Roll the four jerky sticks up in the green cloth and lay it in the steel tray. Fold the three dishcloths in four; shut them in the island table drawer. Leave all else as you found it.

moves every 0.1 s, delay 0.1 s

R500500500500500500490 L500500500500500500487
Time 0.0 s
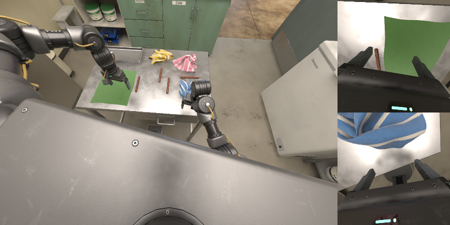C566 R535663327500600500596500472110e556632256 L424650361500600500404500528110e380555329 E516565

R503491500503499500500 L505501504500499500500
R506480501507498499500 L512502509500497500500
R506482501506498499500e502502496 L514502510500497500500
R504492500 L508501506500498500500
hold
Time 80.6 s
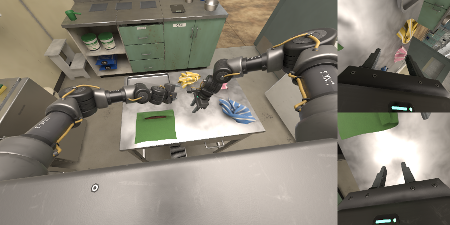C561 R537658344474597497489500599041e601554329 L513652367555567550521431569070e417586312 E493560

L469529463460500507500e507466515
L458521465460494511500e506468512
L453511468463489514500e508470511
L452503471466486515500e509472510
L455497474471485515500e508475508
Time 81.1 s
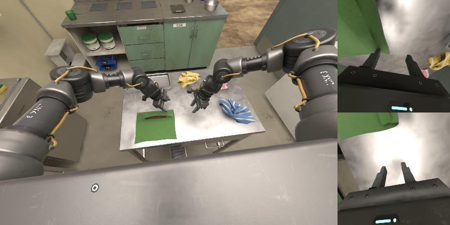C561 R537658344474597497489500599041e602554329 L493662350538592502517491598070e420571318 E493560

L459492478475484514500e507480507
L466490482479485513500e506483504
L474490487484488511500e507487503
L482491490489491508500e505490503
L490494494494495505500
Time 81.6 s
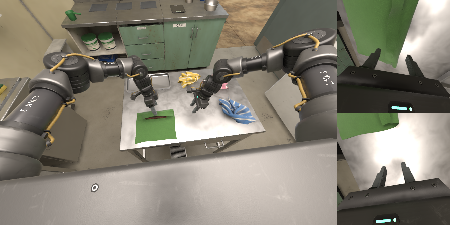C561 R537658344474597497489500599041e602554329 L477657342521595478492524597070e422563320 E493560

hold
hold
hold
R490498503497500502507 L492506497505500498497
R479497506495500504515 L485513495510499496500
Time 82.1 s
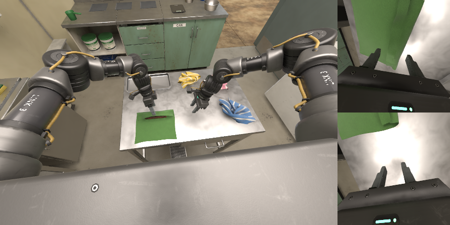C561 R535658345473596496489501599041e600554329 L475658342520596479490523597070e419563320 E493560

R473496507493500505500 L483516494512499495500
R473497505493501505500 L487515496512499495500
R474498504493501504500 L495515498509499497500
R476500503492501504500e478505507 L501516499
R475500503491500504500e475504507 L503517500502500500500
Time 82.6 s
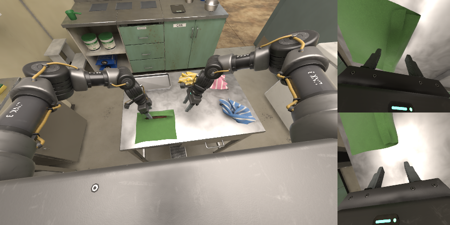C561 R523657348466593484490513599056e592557333 L471665340526596495489508599067e406570316 E493560

R476500503491501504500 L502517501502500500500
R479500502492501503500 L501513500
R486499500492501503500 L500509500502500500500
R493500499
R498500499498500501500
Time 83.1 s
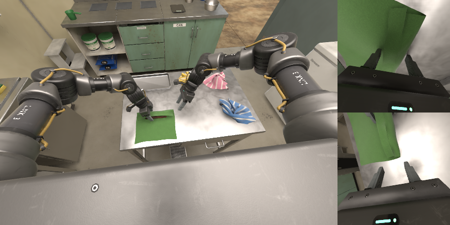C561 R514657348461588472490526596056e583560335 L472671340527596498489505599067e407574315 E493560

hold
L500500500500500500497
hold
hold
L500500500500500500497
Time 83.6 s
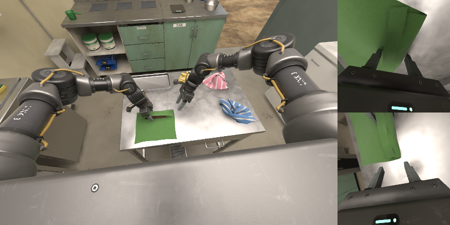C561 R514657348460588472490526596056e583560335 L471671340526596498489505599064e407574315 E493560

hold
L500500500500500500497
hold
R500500500 L500499500500500500497
hold
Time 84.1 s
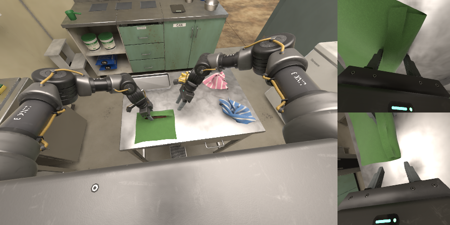C561 R514657348460588472490526596056e583560335 L471671340526596498489505599055e407574315 E493560

L500500500500500500497
L500500499
L500500499500500500497
hold
L500500500500500500497
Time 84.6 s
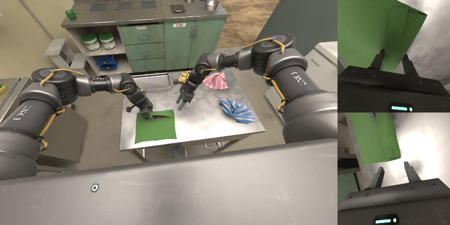C561 R514657348460588472490526596056e583560335 L471671340526596498489505599049e407574315 E493560

hold
L500500500500500500497
hold
L500500500500500500497
hold
